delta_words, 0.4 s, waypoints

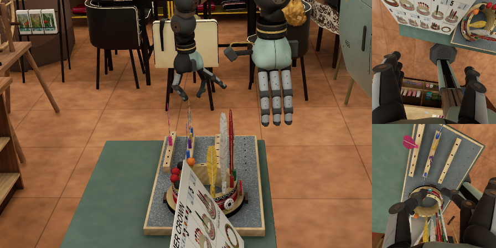R -14 671 1536, 6 100 2, 94 -7 35, 28, tips 0 -23 145, 23 102 129, 0 22 147, -23 102 129. L 154 469 1012, 0 100 0, -5 0 100, 126, tips 0 76 145, 23 -74 147, 0 -74 147, -23 -74 147. Base. Camera 1727, -2 45 89, 100 5 0

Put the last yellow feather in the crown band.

R left 15 down 29 away 93 cw 25 tipleft 1 open 1t500499501i500500500m500500500r500500500 L away 1 B500500500
